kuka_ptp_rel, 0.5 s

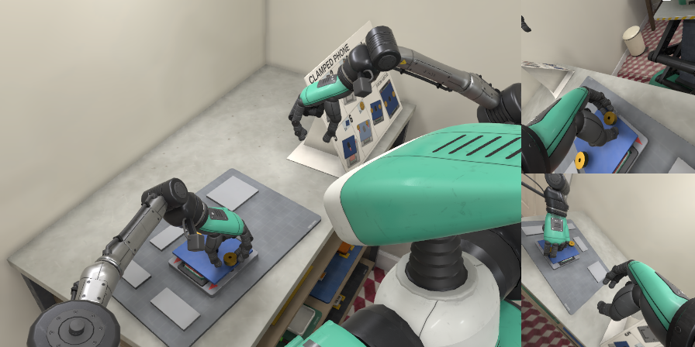R joints 125 63 -73 117 -81 83 -154, 467 -160 252, 1 0 -100, 84 54 1, 34, tips 15 22 124, 24 71 125, 6 72 125, -10 41 66, -21 39 60. L joints 131 47 -117 106 138 -59 -64, 458 83 61, 0 2 -100, 25 97 2, 31, tips 15 -24 125, 24 -70 125, 6 -70 125, -10 -40 64, -22 -40 57. Torso joints 151. Base. Camera -58 425 795, 59 -49 -64, -65 -76 -1

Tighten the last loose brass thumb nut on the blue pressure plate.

R: PTP_REL {A1 -0.46, A2 0.11, A3 -0.32, A4 0.19, A5 -0.29, A6 -0.42, A7 -0.02}
R: GRIP(33.9)
L: PTP_REL {A1 21.29, A2 -0.12, A3 -19.98, A4 18.81, A5 -33.62, A6 25.29, A7 71.65}
L: GRIP(23.5)
L: SET_thumb({thumb_x -0.1, thumb_y -5.5, thumb_z 0.0})
L: SET_index({index_x 0.0, index_y 4.1, index_z 0.0})
L: SET_middle({middle_x 0.0, middle_y 3.2, middle_z 0.1})
L: SET_ring({ring_x 0.0, ring_y 0.2, ring_z 1.0})
L: SET_little({little_x -0.7, little_y 1.0, little_z 2.7})
SET_torso({t1 2.6})
